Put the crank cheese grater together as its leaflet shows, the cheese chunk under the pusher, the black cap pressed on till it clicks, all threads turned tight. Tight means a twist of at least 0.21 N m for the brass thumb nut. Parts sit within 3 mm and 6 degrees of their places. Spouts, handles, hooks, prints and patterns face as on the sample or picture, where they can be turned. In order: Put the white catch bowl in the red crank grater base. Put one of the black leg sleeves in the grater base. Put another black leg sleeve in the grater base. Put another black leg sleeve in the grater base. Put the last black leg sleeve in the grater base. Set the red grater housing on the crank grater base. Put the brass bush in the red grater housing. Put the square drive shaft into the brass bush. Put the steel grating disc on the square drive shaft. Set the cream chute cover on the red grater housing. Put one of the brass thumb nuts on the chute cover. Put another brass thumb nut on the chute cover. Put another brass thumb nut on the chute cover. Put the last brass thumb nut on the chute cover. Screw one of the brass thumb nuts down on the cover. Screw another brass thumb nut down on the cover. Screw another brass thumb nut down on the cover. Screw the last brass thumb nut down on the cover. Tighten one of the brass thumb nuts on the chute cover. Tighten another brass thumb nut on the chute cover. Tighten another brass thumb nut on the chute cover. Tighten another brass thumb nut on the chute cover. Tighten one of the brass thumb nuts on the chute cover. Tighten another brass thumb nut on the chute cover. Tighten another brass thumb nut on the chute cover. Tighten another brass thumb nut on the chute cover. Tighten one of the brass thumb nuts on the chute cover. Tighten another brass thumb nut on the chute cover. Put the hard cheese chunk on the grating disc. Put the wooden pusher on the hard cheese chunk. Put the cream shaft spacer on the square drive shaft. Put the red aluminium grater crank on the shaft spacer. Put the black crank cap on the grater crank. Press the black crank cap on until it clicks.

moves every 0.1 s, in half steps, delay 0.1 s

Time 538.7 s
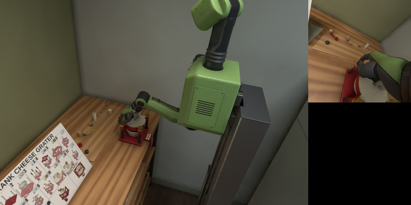C534 R480709503512599492419514557000t533578595i529612621m505540564r490538559e565674479

R513500506500504500500
R515500507500506500500
R516500505i496492503
R517500503500504500500
R516500501i498491503
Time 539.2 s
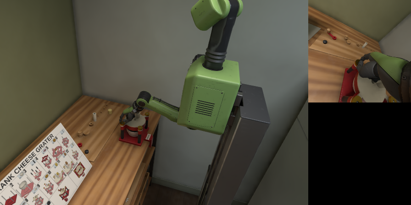C534 R482708504511599492421514560000t533578595i528613620m505540564r490538559e567674481

R517500496
R514500492i500491503
R512500491
R511500490
R510500487
